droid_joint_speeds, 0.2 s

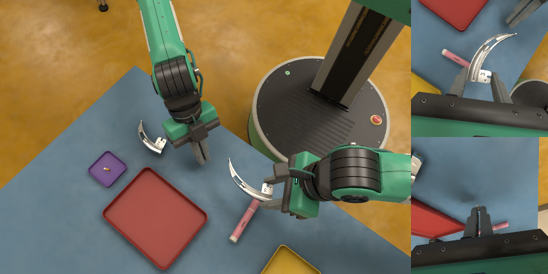R joints 62 43 -66 96 -101 67 -19, 651 -151 837, 21 46 -86, -91 41 0, 4. L joints 83 30 -89 92 -92 58 -8, 657 17 889, 18 -47 -86, -93 -37 1, 42. Torso joints 568. Camera 915 35 1610, -36 -24 -90, -57 82 0

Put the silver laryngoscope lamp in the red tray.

[0.04, 0.01, 0.02, 0.02, 0.02, 0.05, 0.02, 0.95, 0.00, 0.00, 0.00, 0.00, 0.00, 0.00, 0.00, 0.71, 0.000]
